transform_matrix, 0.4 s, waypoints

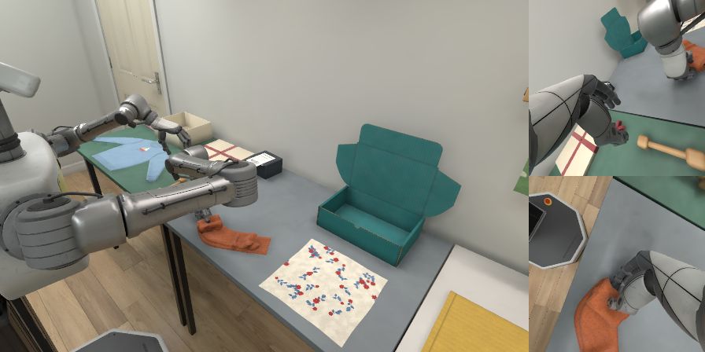R 497 25 23, -6 -73 -68, 6 67 -74, 14, tips 15 31 135, 25 66 135, 6 58 134, -11 58 131. L 543 325 172, 14 -11 -98, -78 60 -18, 56, tips 13 -14 134, 24 -86 135, 7 -87 135, -11 -87 132. Base. Camera 131 -784 724, 53 68 -51, 79 -61 1
right matrix: -0.996 0.057 -0.063 0.497 0.085 0.674 -0.734 0.025 0.001 -0.737 -0.676 0.023; gripper: 0.014; thumb: 0.015 0.031 0.135; index: 0.025 0.066 0.135; middle: 0.006 0.058 0.134; ring: -0.011 0.058 0.131
left matrix: -0.608 -0.782 0.139 0.543 -0.794 0.598 -0.107 0.325 0.000 -0.175 -0.984 0.172; gripper: 0.056; thumb: 0.013 -0.014 0.134; index: 0.024 -0.086 0.135; middle: 0.007 -0.087 0.135; ring: -0.011 -0.087 0.132
base: 0.000 0.000 0.000

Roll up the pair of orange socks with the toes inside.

right matrix: -0.998 0.041 -0.042 0.497 0.058 0.779 -0.625 0.016 0.007 -0.626 -0.780 0.026; gripper: 0.000; thumb: 0.017 0.040 0.135; index: 0.025 0.058 0.135; middle: 0.006 0.053 0.135; ring: -0.011 0.052 0.131
left matrix: -0.608 -0.782 0.139 0.543 -0.794 0.598 -0.107 0.325 0.001 -0.176 -0.984 0.172; index: 0.025 -0.087 0.135; middle: 0.006 -0.088 0.135; ring: -0.011 -0.088 0.132
